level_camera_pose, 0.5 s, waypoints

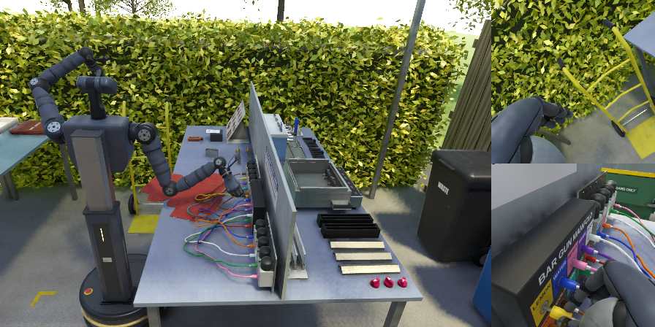R 25 955 1505, 55 83 10, 17 0 -98, 0, tips 18 36 124, 17 56 126, 7 46 63, -10 43 55, -22 42 50. L -894 493 2025, 0 100 0, 6 0 -100, 96, tips 15 12 123, 21 -106 124, 4 -106 125, -13 -107 122, -28 -104 102. Base. Camera 1081, 2 45 89, 100 -4 0
R506739626555583510517500402000t500500500i500500500m500500500r500500500l500500500 L277623756500600500506500400096t500500500i500500500m500500500r500500500l500500500 B500500500

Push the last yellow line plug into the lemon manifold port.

R507739626555583510518500402000t502527488i504473487r499500501l500500501
